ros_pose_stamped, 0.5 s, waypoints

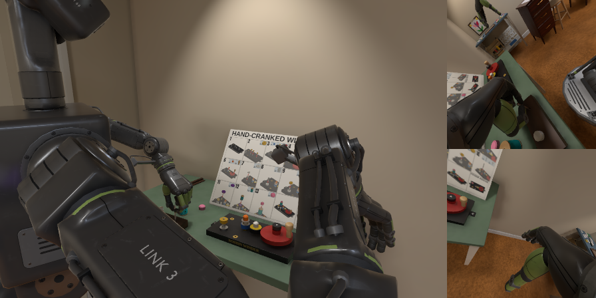R 433 -331 968, -1 0 -100, 100 1 -1, 96, tips 15 -12 123, 21 106 124, 4 106 125, -13 107 122, -28 104 102. L 325 185 852, 0 0 -100, -29 96 0, 0, tips 18 -37 105, 19 -53 107, 6 -43 72, -10 -40 64, -21 -39 57. Base. Camera 17 -589 1264, 52 82 -24, 85 -53 -1
right_pose: {position: {x: 0.4329, y: -0.3311, z: 0.9677}, orientation: {x: -0.705, y: -0.709, z: 0.002, w: 0.003}}
right_gripper: {position: 0.0960}
right_thumb: {thumb_x: 0.0150, thumb_y: -0.0121, thumb_z: 0.1231}
right_index: {index_x: 0.0211, index_y: 0.1057, index_z: 0.1242}
right_middle: {middle_x: 0.0040, middle_y: 0.1064, middle_z: 0.1253}
right_ring: {ring_x: -0.0125, ring_y: 0.1067, ring_z: 0.1216}
right_little: {little_x: -0.0281, little_y: 0.1044, little_z: 0.1022}
left_pose: {position: {x: 0.3251, y: 0.1852, z: 0.8519}, orientation: {x: 0.145, y: -0.989, z: 0.002, w: 0.001}}
left_gripper: {position: 0.0000}
left_thumb: {thumb_x: 0.0181, thumb_y: -0.0368, thumb_z: 0.1053}
left_index: {index_x: 0.0193, index_y: -0.0529, index_z: 0.1075}
left_middle: {middle_x: 0.0065, middle_y: -0.0434, middle_z: 0.0717}
left_ring: {ring_x: -0.0098, ring_y: -0.0404, ring_z: 0.0636}
left_little: {little_x: -0.0209, little_y: -0.0392, little_z: 0.0573}
base: {forward: 0.0000, left: 0.0000, turn_left: 0.000}

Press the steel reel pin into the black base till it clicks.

right_pose: {position: {x: 0.4332, y: -0.3311, z: 0.9676}, orientation: {x: -0.704, y: -0.710, z: -0.001, w: 0.001}}
right_thumb: {thumb_x: 0.0149, thumb_y: -0.0120, thumb_z: 0.1231}
right_index: {index_x: 0.0211, index_y: 0.1056, index_z: 0.1242}
right_ring: {ring_x: -0.0126, ring_y: 0.1067, ring_z: 0.1216}
right_little: {little_x: -0.0282, little_y: 0.1043, little_z: 0.1022}
left_pose: {position: {x: 0.3251, y: 0.1853, z: 0.8518}, orientation: {x: 0.145, y: -0.989, z: 0.002, w: 0.001}}
left_thumb: {thumb_x: 0.0180, thumb_y: -0.0425, thumb_z: 0.1027}
left_index: {index_x: 0.0203, index_y: -0.0469, index_z: 0.1047}
left_middle: {middle_x: 0.0065, middle_y: -0.0434, middle_z: 0.0659}
left_ring: {ring_x: -0.0097, ring_y: -0.0403, ring_z: 0.0589}
left_little: {little_x: -0.0206, little_y: -0.0392, little_z: 0.0538}
base: {forward: 0.0001, left: -0.0002, turn_left: 0.000}
